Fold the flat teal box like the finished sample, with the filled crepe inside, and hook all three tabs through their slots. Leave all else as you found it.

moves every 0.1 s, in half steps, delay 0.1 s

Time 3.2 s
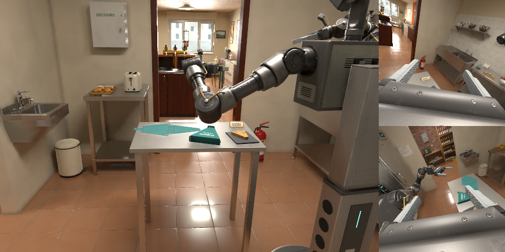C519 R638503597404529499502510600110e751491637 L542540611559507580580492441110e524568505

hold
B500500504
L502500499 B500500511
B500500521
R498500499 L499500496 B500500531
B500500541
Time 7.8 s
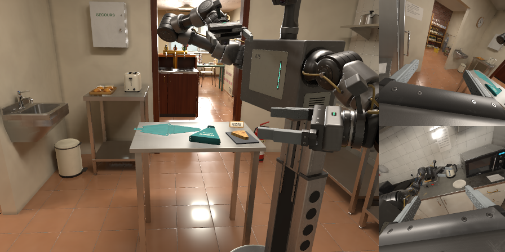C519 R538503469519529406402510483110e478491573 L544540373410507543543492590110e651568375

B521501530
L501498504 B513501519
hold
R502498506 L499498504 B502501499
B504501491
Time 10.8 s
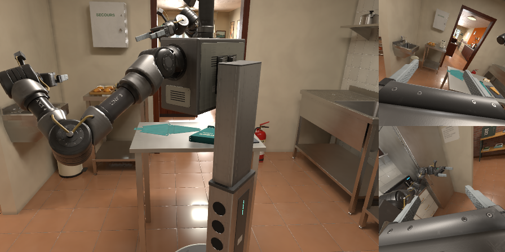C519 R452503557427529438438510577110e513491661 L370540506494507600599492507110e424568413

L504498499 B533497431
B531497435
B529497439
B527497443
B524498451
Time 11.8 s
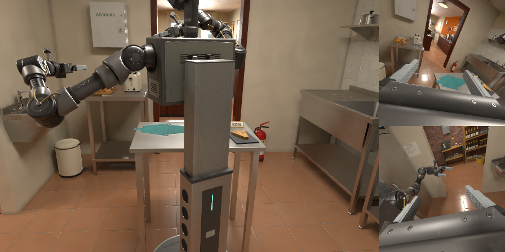C519 R456503606408529472474510596110e553491676 L360540592534507594594492466110e372568485

B505498488
L499500496
hold
L500498494
hold
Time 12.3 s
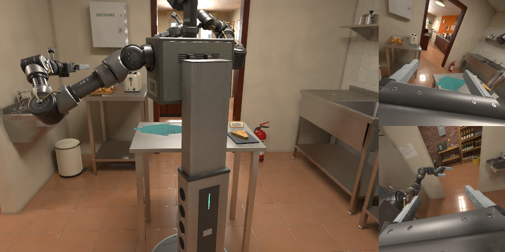C519 R457503609408529475477510597110e556491677 L361540598537507593593492463110e370568491

hold
hold
hold
hold
hold
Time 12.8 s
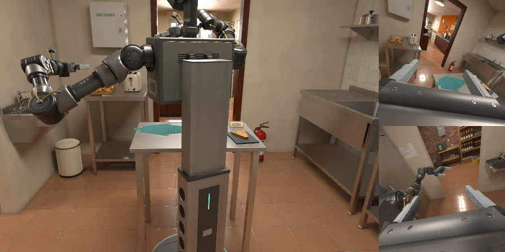C519 R457503610407529475477510597110e557491677 L361540599538507592593492463110e369568492

R500510521497506497486 L507512508499500496460 B500500500
R500522548494512494500 L513528523498502492460
R500536584489520491500 L523546541496502487460
R500546604486526490500 L530556551495502483460
R503554614484530488500 L535564554494504481460
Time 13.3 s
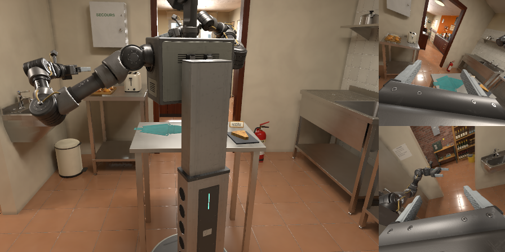C519 R457506618407532481485514598096e560495678 L363545603539506592592487462090e370571494

R506560611485530486500 L537564554494504481500
R513566605485528486500 L537562552493504483500
R518570599487526485500 L540560550493506485500
R527576596487526483500e546536501 L545560551492508488500
R534580590488526483500 L547556553493508490500
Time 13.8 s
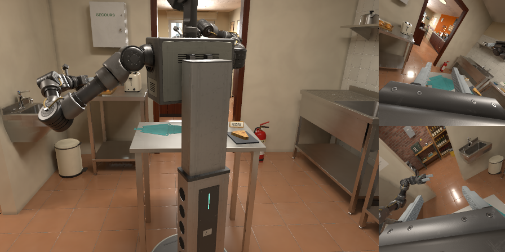C519 R459522645409541499511527596096e571508680 L372561616543505590587471460050e372579502

R542586583488524483500 L551554551491510490500
R545588574488522483500 L553554551491512492500e508528554
R552590568488522481500 L555554550492512494500
R554590561488522481500 L556550548491512497500
R560592553488520481500 L558548545491514497500
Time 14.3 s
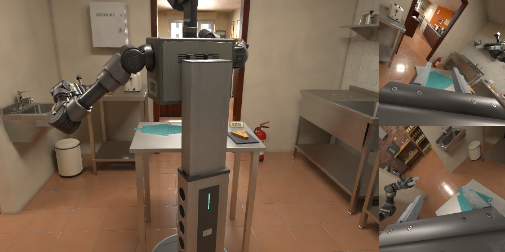C519 R470546667419557513537534587096e584519679 L387577631553507585579460454050e375587518

R565594547488518481500 L562548546489516499500
R571596541487518479500 L564548545490516501500
R574596536487518479500e539524484 L566548545490516503500
R576594529487516479500e545520484 L567548542490518503500
R580592522487516479500 L569546540489518505500
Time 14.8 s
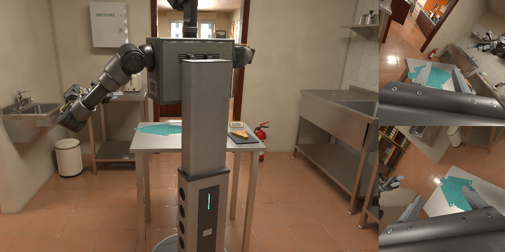C519 R485568678431570517554535576096e593526677 L401588642563514577573456448050e376589530

R584590514487514479500 L568546538490518509500
R586588509487514479500 L567548536491520511500e513502571
R589588504487514479500 L571548535491522513500
R591586497487514479500 L571548535490522516500
R593584491487512479500 L571550533491522517500
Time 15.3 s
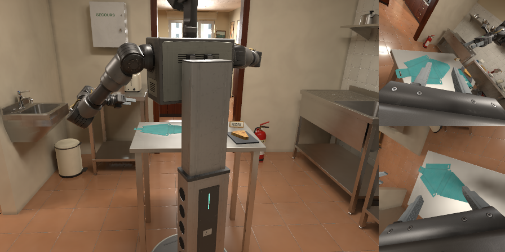C519 R506590682447583516569531565096e604532671 L418600652574524563566457439050e378590548

R596582486487512477500 L570552531491522519500
R595574482487512479500 L568552530490524524500
R597572475485510477500 L568554530492526528500
R600570470485510477500 L563556527493526531500
R600566465485510479500 L560558526493526533500e523462583
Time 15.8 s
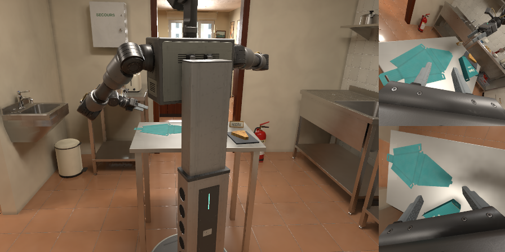C519 R533612677467594509582523553096e616537663 L437614661579545542559464428050e384584572

R600560459485510479500 L551556524496524537500
R601556455485510477500 L543556525497524539500
R600552451485508479500 L534552523497522539500
R603548446485508479500 L527548525500522540500
R602544444483508480500e532494469 L518546524500520540500
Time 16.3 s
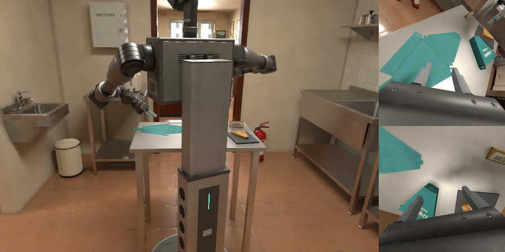C519 R556626668484599500588514544096e623538657 L448627666569567526553478418050e391577589

R601538440483508478500e527494473 L514542525500520542500
R602536438483508478500e529496470 L509540524502520541500
R598534437483508480500e527496471 L508538525503518539500
R582528448487506483500 L504534520502514533500
R559518461490504486500 L503522516501510525500
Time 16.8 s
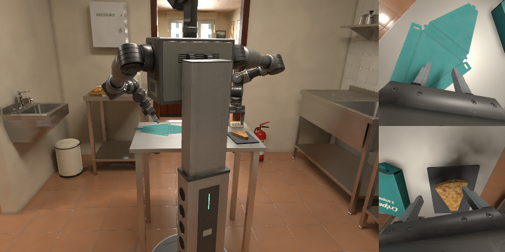C519 R581636653501599487593504537096e631537649 L451638673546587516542495409050e403568604

R532510480 L500512508500506515500
R510502493
hold
R498498499
hold
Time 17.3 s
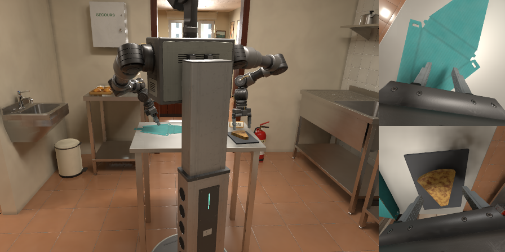C519 R590639648507598482594500535096e633537647 L452641675536592514538500407050e409565609

hold
R501510496500500500496 L501510498
R500520492500500500494 L501520496
R498532488 L500532494
R498538486 L500538494502500499500
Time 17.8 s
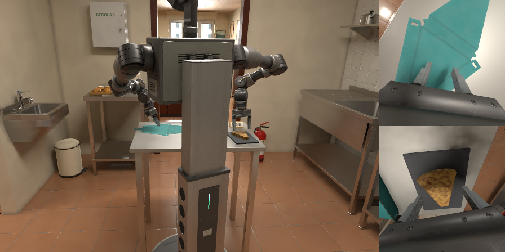C519 R590640647507598482594500535095e633537647 L452643674536592514538500407050e409566608

R499538490 L501536496
R499532496 L499530498
R500524500 L500520500
R500518500500500500465 L499516498500498500500
L502508493500492500500
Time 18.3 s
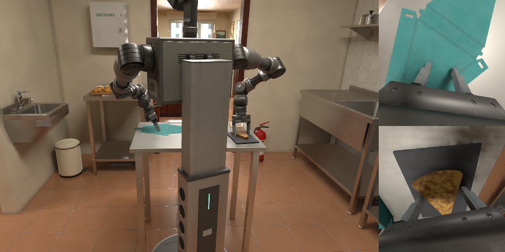C519 R589649645507598482594500535090e631542648 L452651674537592515538500407050e411569607

L506506484500484500500
R498490499 L512506471498472501500
R500474500 L514506462500464500500
R500450500 L516506457500460500500
R496434501 L514506456500458500500
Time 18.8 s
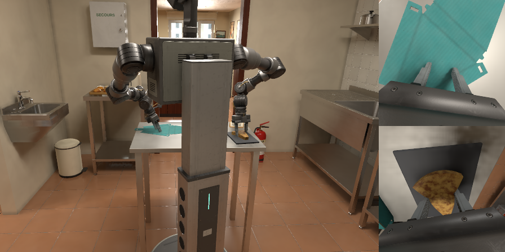C519 R589647645507598482594500535055e632540647 L454652669533592523556500417050e404578598

R481428499500504500500 L516506457500458500500
R463432501500508500500 L514506458500458500500
R436448503500514500500 L513506460498460501500e502542458
R413464503500516500500 L511506461498460501500
R396478502499518498500e423514576 L509506462498460501500
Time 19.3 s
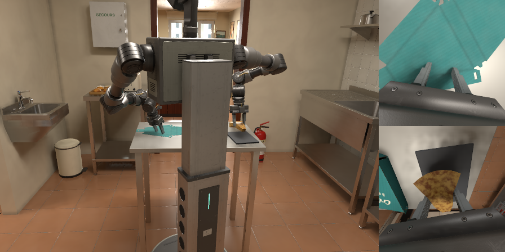C519 R582632645505598482595500530055e631537649 L457652660524592532579500439050e402586589

R386486503499520498500e403502588 L509506460500458500500
R384492504500522500500e389486588 L509506460500458500500
R384496502500524500500e391494575 L507506460498460501500
R386496503500524500500e391508560 L507506467498466501500
R384498502498522501500e387506553 L505506475498476501500
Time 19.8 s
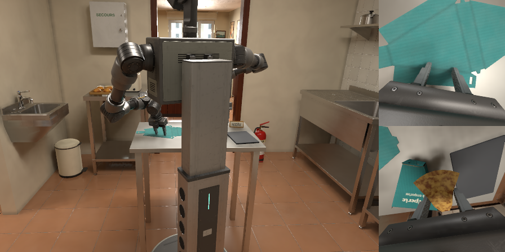C519 R555628646503598482599500512055e607537669 L460652651512592538595500470050e405594581

R382500504498522501500e383496548 L504496486498486501500
R382498504500522500500e384496539 L501484496
R384498504500522500500e393504526 L496466501e493482525
R382500502501522502500e393508520 L489454503499500498460e480462537
R384504502501524502500 L466452510496500495460e452446535
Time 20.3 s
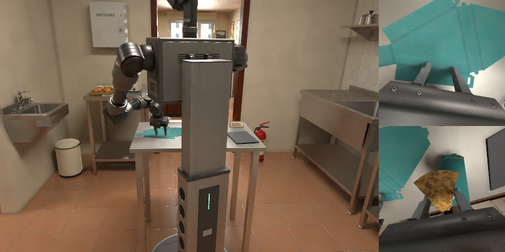C519 R525628647499598481600499493055e578538679 L460649647507592539598500482050e408596581

R386506503501522502500 L443460517495500491460e430436525
R382510502500522500500 L423466523493502490461e411424517
R384514502500522500500 L415474524492502488500e411418510
R384518502500522500500 L412478527492502486500e420428499
R386522503502522501500 L412482527493502485500e438448489
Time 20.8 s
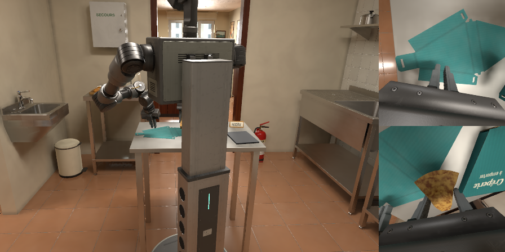C519 R496630647496598481596499473055e552541680 L446639652514593535598492481008e391579587

R388526503502522501500 L414486528493502485500
R388526503501522502500 L414486528492502486500
R390528504500522500500 L416484526492502486500
R395530505500520500500 L418482525494500487500
R411526504502516501500 L431484521495500489500
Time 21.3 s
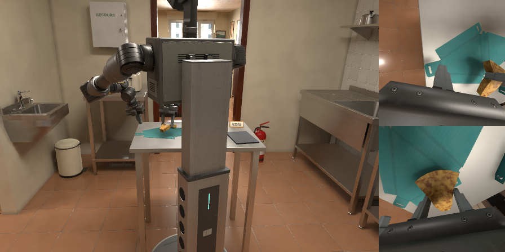C519 R467637647492598482589499455055e528547673 L424635658526592528596479480000e380568585

R435518501502512501500 L450488515496500493500
R465508502 L475492508
R490502501501504502500 L492498502
L500500500500500500500
hold
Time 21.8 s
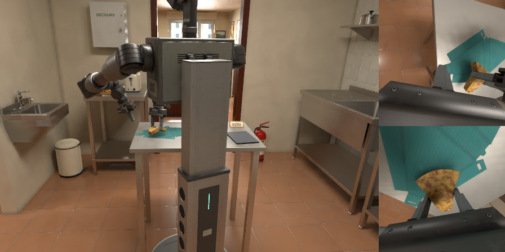C519 R453641648490598484585500447055e515550666 L413633662532591526594472481000e377564586

hold
R500500500 L500500500
R501500502500504500500 L502502499498494501540
R502500508500510500500 L504504499495480504540
R502500514500520500500 L507508496489464505540
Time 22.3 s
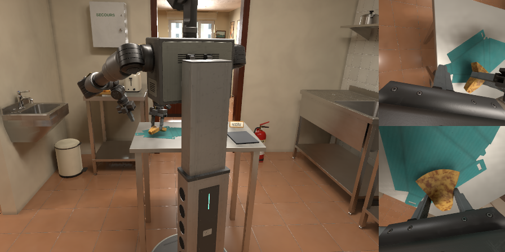C519 R453641648490598484584500446055e516550667 L413633662532591526594472482000e377564586

R501500518500532500500 L506510494483446507540e507496510
R501502523500538500500 L508512491481436508540e510488520
R503502524500540500500 L508512491481432506532e511476528
R503500524500540500500 L511512488478432504500e515468535
R503500524500540500500 L511512488477430501500e517460541
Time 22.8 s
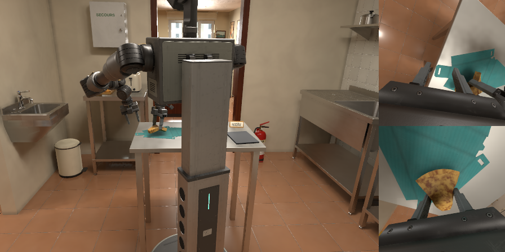C519 R453641653486598487567500426055e519552668 L415635660515596524593478529061e379562589

R503500524500540500500 L511508488479430498500e519458542
R503502524500540500500 L510508486480432496500e520462538
R501502523500540500500 L513504488479432494500e521464535
R501508523500540500500 L513502488481430491500e519474530
R501520518500532500500 L515502489482432489500e515480521
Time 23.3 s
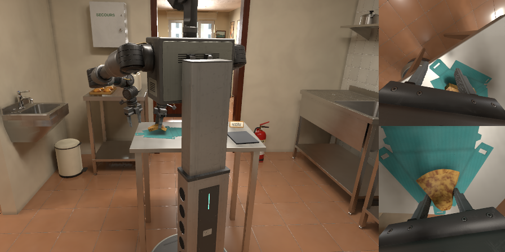C519 R454642659482598493534500406055e524555669 L418638657507599511554487583064e385552600

R501538510 L515508489483432486500e511498509
R501544502502504499500 L517516488485432484500
R500534500 L517522488487432483500
R499520498500500500533 L514530492489438485500
L513542494492450486500
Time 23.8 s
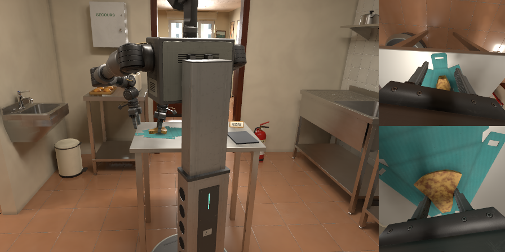C519 R454650661482598496524500403055e523560666 L422641654515599504497497600064e387556600

R500494500 L510546497495468491500
R500478500 L506544498499484496500
R501462498502494499500 L500534500
R505450494502482499500 L499526498
R507454488503468497460 L500516500
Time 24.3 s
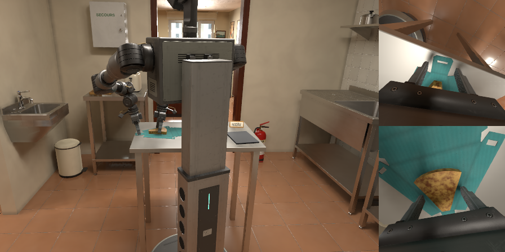C519 R454645661482598495526500404088e524557668 L423652654520598504476500597064e389563598

R512472484505454494460e486464508
R513490479504444493460 L500504500500500500482
R511498482504440493460
R511502482504440493460 L501504496500496500500
R513502481506440492460 L502504485500492500500
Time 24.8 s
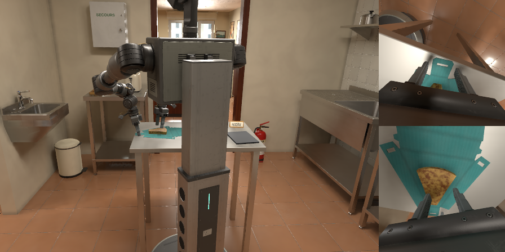C519 R456640657489599493561501421047e521551669 L423652654520598505477500597063e389563598

R513502479506440494468 L503502470500484500500
R511500480507440496500 L503502455500476500500
R511500482507440496500 L505502448500470500500
R511500482507440496500 L507500446500468500497
R511500482508440498500 L512502448499468498500
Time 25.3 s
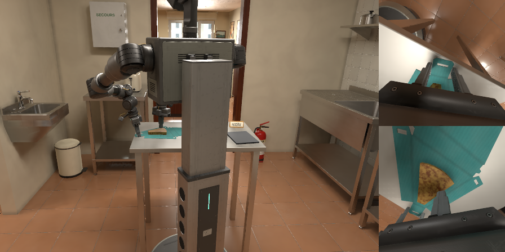C519 R460641652497600496594501467000e515546667 L424652645518598508459500591047e382568588

R511500482508442500500e487480498 L514502450499468498500
R511500482508442500500e487478498 L517502451500468500500
R510500484508440500500 L518502451500468500500
R509500483509440502500 L521502452500470500500
R509500483507440502500 L523502453500470500500
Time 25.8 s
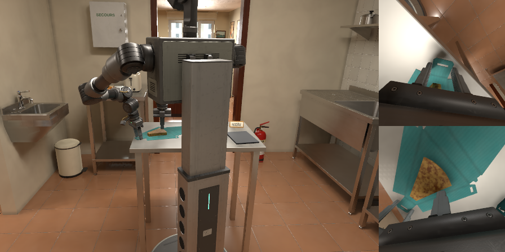C519 R462641648499600501599501514000e512542667 L428652634516598513437500578047e378572579

R509500483507440504500 L528502456500468500500e499516482
R507500483507442504500 L531502459500468500500
R509500481507442504500 L528502462500472500500
R507498481506442505500 L522502470500478500500e504506499
R507500481504440507500 L516502483500486500500
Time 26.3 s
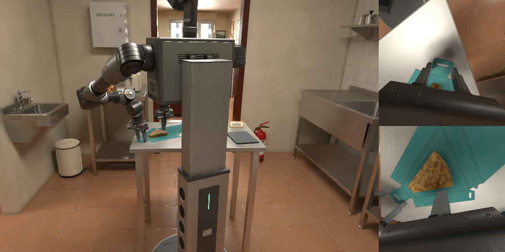C519 R464641644494600507579501561000e512540667 L434652623512598517418500558047e378576574

R507500481504440507500 L508502493
R509502481504440507500e508490506 L502502499500498500515
R506500479504442507500e509486508
R506502479502440508500 L498494501
R508504479500440508500 L502484499498502501500e494482514
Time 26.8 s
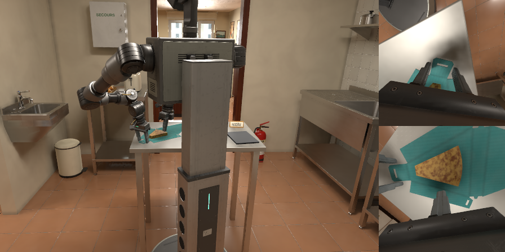C519 R466641638484599505533501594000e515537669 L436652620511598518415500552062e378576575

R508506479500440508500 L499468511500500500500e492462530
R510506478500440508500 L497456526502494499500e487442541
R508506477498440509500 L492460548504488499500e492444542
R510508476497440509500e538522514 L485474574505480496500
R510510476497440509500e540528513 L480490592505476496460
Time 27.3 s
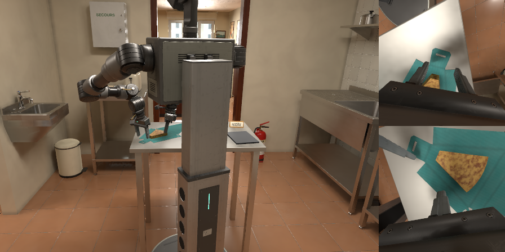C519 R468642632477597494481501598000e520538672 L435644627510597520412499548062e376565583

R510510476497440509500 L478498599505474496460
R508506479498446509500 L480500598508476498460
R507504483498458507500 L479504596508474498500
R505504488499474504500e511510503 L480504586508476498460
R503502495499488502500e509508502 L483504568506482498466
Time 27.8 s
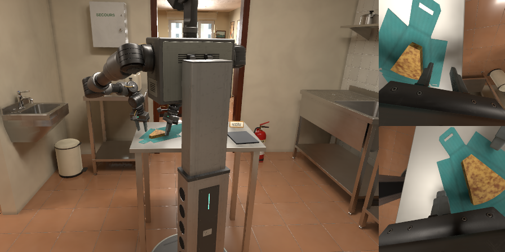C519 R470644628476595482442500582000e524540673 L430644649508596526404500529034e381565589

R501500498500496500500 L491504545506488500500
R500500500
L499500504
L498498499500500500500
hold
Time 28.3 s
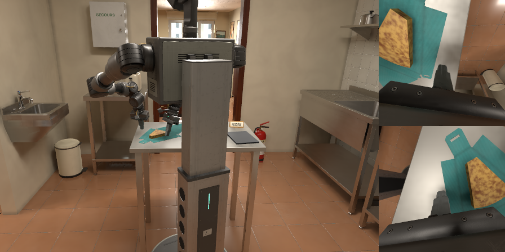C519 R471645627476595481438500578000e525541673 L428645659506595530402500520000e384565592

hold
hold
R501514496500504500500 L506514498500504500500
R502528493500506500500 L510528497500506500500
R504534493500506500500 L510534497
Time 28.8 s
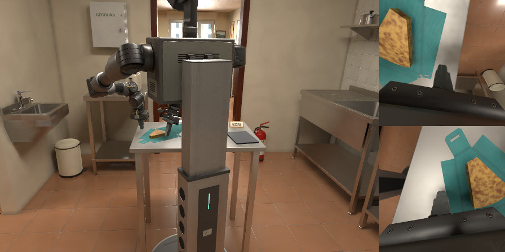C519 R471645627476595481438500579000e525542673 L428645659506595530402500521000e384565592

R502530499 L506530500500502500500
R500524500 L504522501
R497516503 L504516499
R495506506 L508508498
R493504511 L511504495
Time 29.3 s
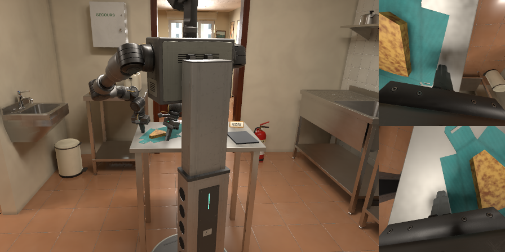C519 R471652626475595482440500580000e525548672 L429652659507595530403500523000e387569592

R491502511 L513502496
R493500511 L508498500
R494494508 L506494500
R494488508 L506488498
R492482507 L507482496
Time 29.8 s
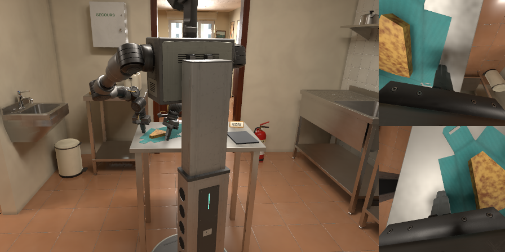C519 R470652627476595481440501580000e525547672 L430652659506595530403499522000e387569592

R492478507 L510480493
R490478509 L513480494e495486506
R490482509 L513484494
R498494501 L502496499
R505506490 L488510502
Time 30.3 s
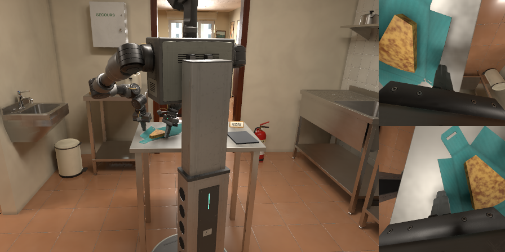C519 R470647628476595481440501580000e525544673 L432647658506595531403499522000e386566593

R510520484 L482522503
R509524487 L484524503
R503520495501500502500 L496518501499500498500
R497510505503500503500 L504510499500500494500
R496502507511500507500e513516500 L510500497498500488500
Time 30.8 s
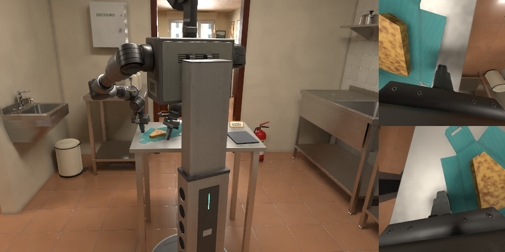C519 R471651626475595482441500580000e526548672 L429652659507595530403500523000e386568592

R495494506516500512500e523524501 L508494498496500480500
R495490504522500518500 L508488498494500473500
R496486507527500519500 L508486498493500469500
R493482511529500520500 L513484496491500465500
R488480514527500519500 L517480495492500467500
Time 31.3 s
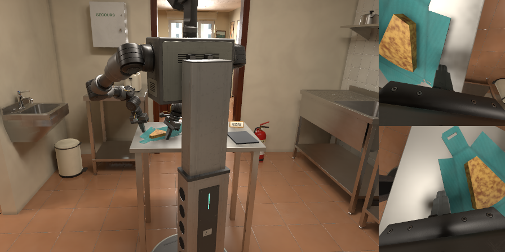C519 R470650628464593496441481579000e530552672 L431650658525593526404519522000e384568589

R484480522519500513500 L523482493494502479500
R481482527 L529484491
R480488529 L535488491
R480494529 L533494492500500500500
R481500527 L533500492
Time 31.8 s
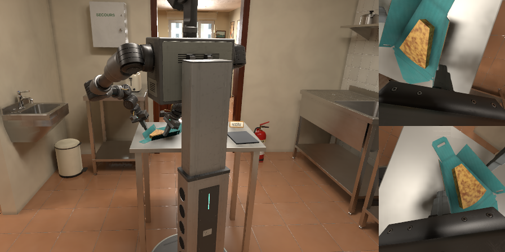C519 R466646633456590508444466575000e530550673 L437646657539590522409534522000e383569589

R480504525 L531504493
R486508521 L527508494
R490508514 L519510494
R503496495 L506504498
R521480479498502501500 L490494503
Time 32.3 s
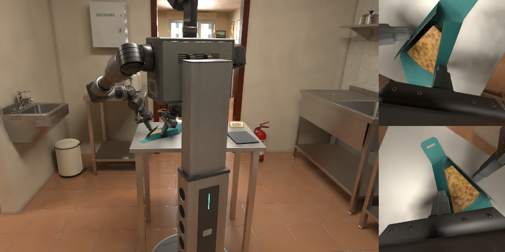C519 R462646638456590508444466575000e530550673 L444647655539589523409534522000e385571589

R542468487494510506500 L477484507
R558466512486520510500 L471480507500500500530
R562474540481526514500 L469478509
R557484558480528517500e629498519 L476478509501500502500
R553492570481528518500e633500510 L487480504
